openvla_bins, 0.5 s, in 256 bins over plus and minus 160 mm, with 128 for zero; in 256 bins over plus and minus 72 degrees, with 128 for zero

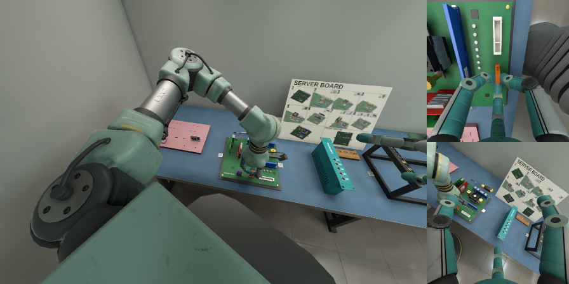R 368 -1 272, -6 -20 98, 99 8 7, 142, tips 0 -82 147, 71 41 147, -71 41 147. L 154 120 581, 5 68 73, 31 69 -66, 2, tips 0 10 146, 9 -5 146, -6 -3 145. Base. Head 38 48. Camera 576, 0 -66 -75

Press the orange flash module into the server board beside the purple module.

128 128 128 128 128 128 255 128 128 128 128 128 128 128 128 128 127 128 129 129 126 130 38 128 128 128 128 128 128 128 128 128 128 128 128 128 128
